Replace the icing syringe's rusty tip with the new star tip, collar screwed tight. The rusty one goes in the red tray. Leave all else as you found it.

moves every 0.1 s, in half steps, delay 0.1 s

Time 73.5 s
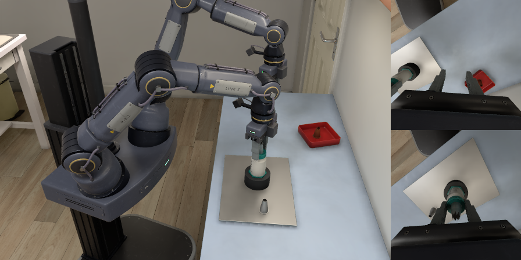C534 R543680478499600500573500568040e470598459 L560663535500600499565501576046e490583565

R499500499499614499500
R499500499499614499500
R499500499499612499500
R499500499500612500500
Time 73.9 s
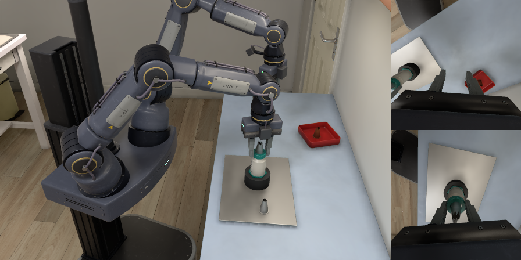C534 R543680478500600500600500494040e469597465 L560663535500600499565501576046e490583565

R497500497500612500500
R497500497499614499500
R497500500499612499500
R497500500499598499500
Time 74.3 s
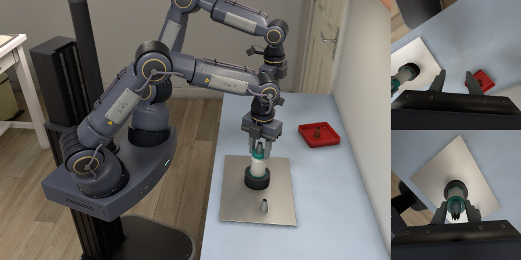C534 R543680478500600501565500424040e468597472 L560663535500600499565501576046e490583565

R497500500500578500512
R499500499500542500500
R499500499500506500500
R497498500500470500500
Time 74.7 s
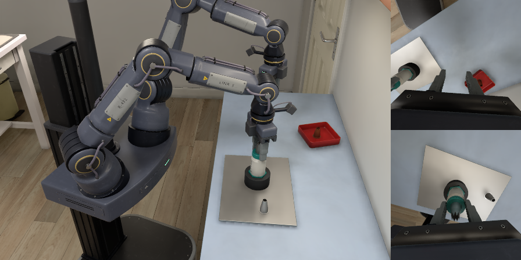C534 R543681478500600500526500403052e468597475 L560663535500600499565501576046e490583565

R497498500500442500500
R496498498500414500500
R496498498500398500500
R497498500501386499500
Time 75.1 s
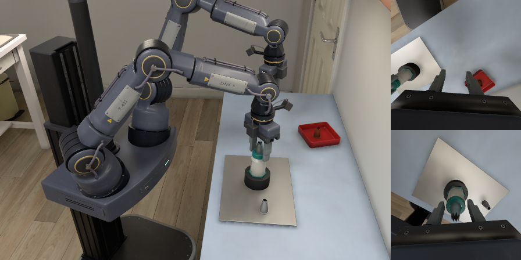C534 R543681478500600500566500425052e469597470 L560663535500600499565501576046e490583565

R499498499501384499500
R499498499500384500500
R497498500499384499500
R497498500500386500500
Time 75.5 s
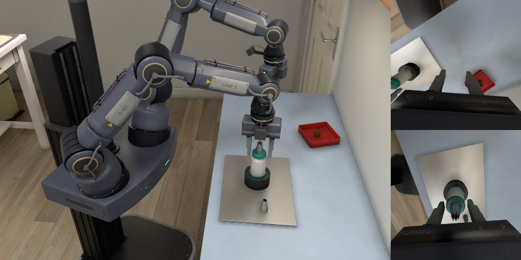C534 R543681478500600500599500488052e469597465 L560663535500600499565501576046e490583565

R496498498500386500500
R497500497500384500500
R497498500500382500500
R497498500500386500500
